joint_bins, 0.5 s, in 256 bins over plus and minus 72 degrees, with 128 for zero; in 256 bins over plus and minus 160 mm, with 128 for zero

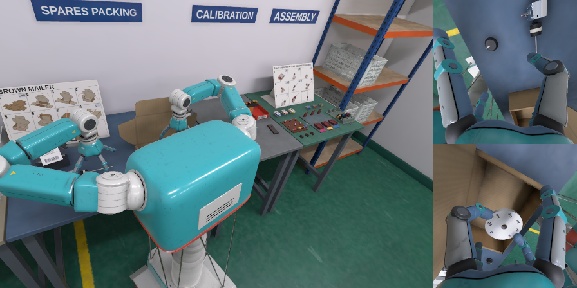R joints 88 51 -63 133 -82 94 135, 313 -134 935, 5 -1 -100, -83 56 -4, 49, tips 0 -32 114, 75 0 122, 0 30 113, -76 0 121. L joints 76 68 -56 129 -82 95 95, 358 230 926, 1 -1 -100, 95 30 0, 95, tips 0 54 123, 96 0 109, 0 -54 124, -96 0 109. Torso joints 359. Base. Camera -422 417 1663, 52 -58 -63, -67 -73 14

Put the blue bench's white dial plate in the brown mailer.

112 111 107 117 96 119 128 68 128 129 127 128 128 128 128 128 128 129 128 128 128 128 128 128 128 128 128 194 128 128 128 128 128 128 128 128 128 128 128 128 128 128 128 128
